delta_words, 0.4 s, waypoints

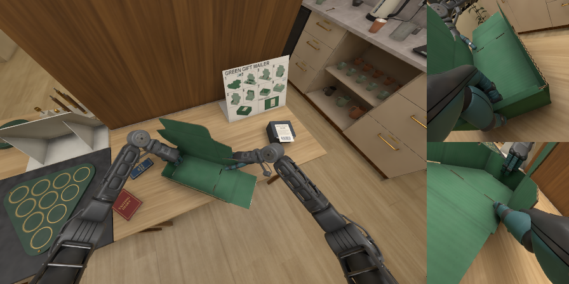R 123 708 258, -6 100 -4, -96 -4 28, 33, tips 60 101 76, 27 143 97, 4 154 102, -17 145 97. L -197 683 272, 3 100 3, -98 3 19, 4, tips 13 -32 125, 22 -50 121, 6 -53 121, -10 -44 55. Base. Head 0 60. Camera 1505, 0 87 50, 100 0 0

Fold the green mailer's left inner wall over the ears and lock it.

R right 9 down 1 near 2 tipaway 2 ccw 1 close 15t479508498i500499502m500500500r500500500 L right 2 down 13 near 4 tipnear 3 ccw 1 tipright 1 close 4t506463483i499503499m500503498r499501502 B500500500 E500500
